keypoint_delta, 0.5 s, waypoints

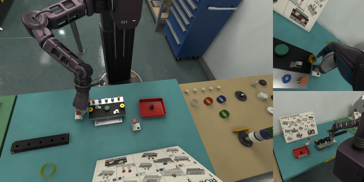R -180 647 271, 0 100 0, -15 0 -99, 15, tips 12 20 104, 13 59 105, 5 36 59, -8 34 52, -18 33 47. Base. Camera 749, 9 85 52, 99 -10 0

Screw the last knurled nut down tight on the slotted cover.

R533500509491499506508500496t501500501i500500500m500501503r500500504l501500503 B500500500
